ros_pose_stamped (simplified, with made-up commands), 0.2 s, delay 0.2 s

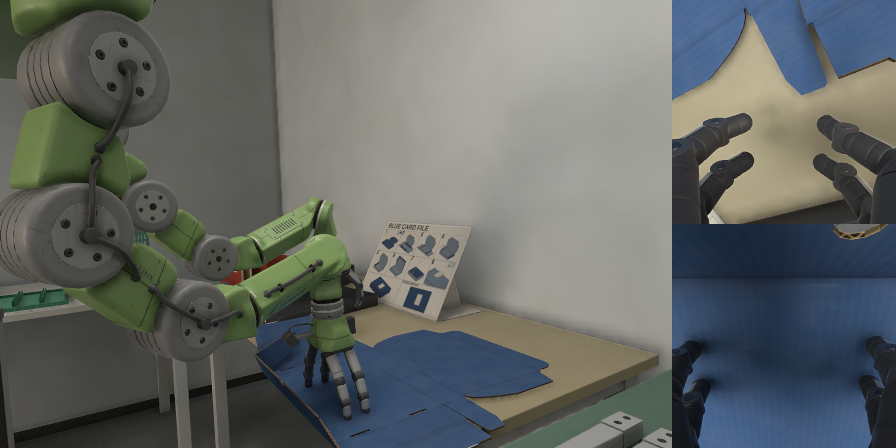R 442 -33 15, 5 0 -100, 1 100 0, 126, tips 19 -74 146, 18 75 146, -18 74 147, -18 -74 146. L 646 270 86, 24 -4 -97, -86 46 -23, 52, tips 19 34 146, 18 -34 146, -18 -34 147, -18 34 146. Base. Camera 58 -738 388, 49 87 -7, 87 -50 -4
right_pose: {position: {x: 0.4423, y: -0.0330, z: 0.0147}, orientation: {x: 0.003, y: 1.000, z: -0.001, w: 0.024}}
right_gripper: {position: 0.1261}
right_thumb: {thumb_x: 0.0187, thumb_y: -0.0743, thumb_z: 0.1459}
right_index: {index_x: 0.0184, index_y: 0.0746, index_z: 0.1462}
right_middle: {middle_x: -0.0184, middle_y: 0.0742, middle_z: 0.1466}
right_ring: {ring_x: -0.0184, ring_y: -0.0741, ring_z: 0.1465}
left_pose: {position: {x: 0.6464, y: 0.2701, z: 0.0863}, orientation: {x: -0.512, y: 0.851, z: -0.078, w: 0.092}}
left_gripper: {position: 0.0517}
left_thumb: {thumb_x: 0.0186, thumb_y: 0.0339, thumb_z: 0.1462}
left_index: {index_x: 0.0184, index_y: -0.0338, index_z: 0.1464}
left_middle: {middle_x: -0.0184, middle_y: -0.0339, middle_z: 0.1466}
left_ring: {ring_x: -0.0184, ring_y: 0.0340, ring_z: 0.1463}
base: {forward: 0.0000, left: 0.0000, turn_left: 0.000}

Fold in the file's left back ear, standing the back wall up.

right_pose: {position: {x: 0.4406, y: -0.0342, z: 0.0094}, orientation: {x: 0.003, y: 0.994, z: -0.001, w: 0.106}}
right_thumb: {thumb_x: 0.0177, thumb_y: -0.0726, thumb_z: 0.1476}
right_index: {index_x: 0.0184, index_y: 0.0747, index_z: 0.1473}
right_middle: {middle_x: -0.0184, middle_y: 0.0739, middle_z: 0.1462}
right_ring: {ring_x: -0.0184, ring_y: -0.0717, ring_z: 0.1474}
left_pose: {position: {x: 0.6469, y: 0.2700, z: 0.0861}, orientation: {x: -0.512, y: 0.851, z: -0.078, w: 0.092}}
left_thumb: {thumb_x: 0.0186, thumb_y: 0.0333, thumb_z: 0.1463}
left_index: {index_x: 0.0184, index_y: -0.0337, index_z: 0.1470}
left_middle: {middle_x: -0.0184, middle_y: -0.0334, middle_z: 0.1468}
left_ring: {ring_x: -0.0184, ring_y: 0.0343, ring_z: 0.1463}
